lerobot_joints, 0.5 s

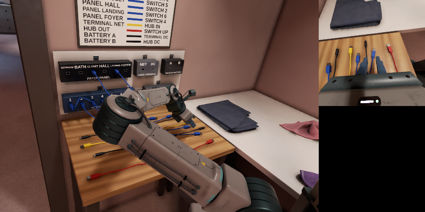R joints 7 68 -85 111 39 44 49, 162 -491 74, -58 -38 -72, -54 84 0, 24. Torso joints 403. Base. Camera 301 334 555, 2 -89 -45, -99 -8 11
{"j1.pos": 6.9, "j2.pos": 67.5, "j3.pos": -85.4, "j4.pos": 111.2, "j5.pos": 38.5, "j6.pos": 43.7, "j7.pos": 48.6, "grip.pos": 22, "t1.pos": 403.4, "forward.pos": 0.0, "left.pos": 0.0, "turn_left.pos": 0.0}

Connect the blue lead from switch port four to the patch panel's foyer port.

{"j1.pos": 14.1, "j2.pos": 75.8, "j3.pos": -83.4, "j4.pos": 105.9, "j5.pos": 40.0, "j6.pos": 49.2, "j7.pos": 58.3, "grip.pos": 22, "t1.pos": 403.8, "forward.pos": 0.1, "left.pos": 0.0, "turn_left.pos": 0.0}
